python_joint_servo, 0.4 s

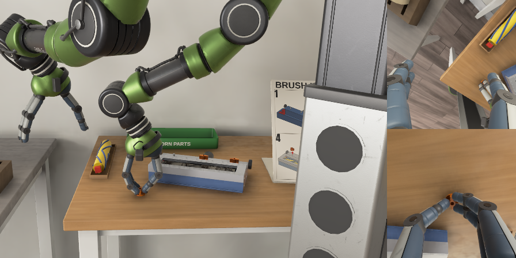R joints -35 21 42 -6 -98 -9, 417 2 24, 5 5 -100, 70 71 7, 4, tips 0 -11 146, 12 9 147, -12 9 146. L joints -1 19 70 40 -95 82, 569 142 170, 0 0 -100, -18 -98 0, 126, tips 0 75 145, 12 -74 147, -12 -74 147. Torso joints 828. Base. Camera -311 638 474, 63 -72 -29, -75 -67 3
right.servo_j([-0.613, 0.360, 0.735, -0.111, -1.711, -0.162])
right.gripper.move(0.004)
right.move_thumb(0.000, -0.011, 0.146)
right.move_index(0.012, 0.009, 0.147)
right.move_middle(-0.012, 0.009, 0.146)
left.servo_j([-0.018, 0.332, 1.220, 0.694, -1.660, 1.435])
left.gripper.move(0.126)
left.move_thumb(0.000, 0.075, 0.145)
left.move_index(0.012, -0.074, 0.147)
left.move_middle(-0.012, -0.074, 0.147)
torso.move(0.828)
base.move(0.000, 0.000, 0.000)

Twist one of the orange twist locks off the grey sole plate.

right.servo_j([-0.607, 0.374, 0.697, -0.094, -1.689, -0.143])
right.gripper.move(0.000)
right.move_thumb(0.000, 0.010, 0.134)
right.move_index(0.012, -0.007, 0.139)
right.move_middle(-0.012, -0.006, 0.139)
left.servo_j([-0.017, 0.333, 1.219, 0.695, -1.660, 1.434])
